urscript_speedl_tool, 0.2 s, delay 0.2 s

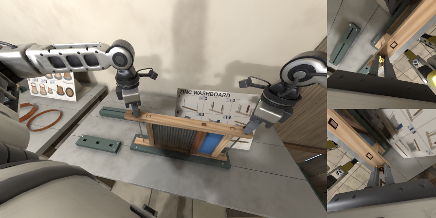R 294 309 221, 0 100 0, 68 0 73, 15. L -108 308 301, 0 100 0, 28 0 -96, 15. Base. Head 24 45. Camera 582, 0 70 71, 100 0 0

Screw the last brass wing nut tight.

speedl(in_tool([0.001, 0.000, 0.000, -0.02, -0.05, 2.11]), a=5) # right
rq_move(255) # right
speedl(in_tool([0.000, 0.001, 0.000, 0.04, -0.01, 2.11]), a=5) # left
rq_move(254) # left
set_base([0.000, 0.000, 0.00])
set_head([0.00, 0.00])
